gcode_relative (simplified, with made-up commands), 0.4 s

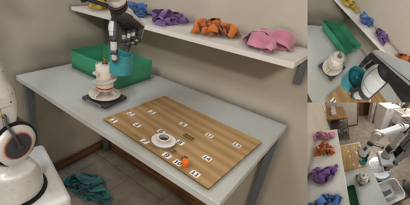R 518 226 269, 0 -1 -100, 81 58 -1, 58, tips 21 12 177, 21 119 178, 9 64 89, -14 60 80, -31 59 73. Base. Camera 19 -666 572, 54 71 -44, 82 -57 8

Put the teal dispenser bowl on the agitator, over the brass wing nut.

G91 G1 X2.9 Y84.4 Z32.6 A0.0 B0.3 C0.2 S42.9
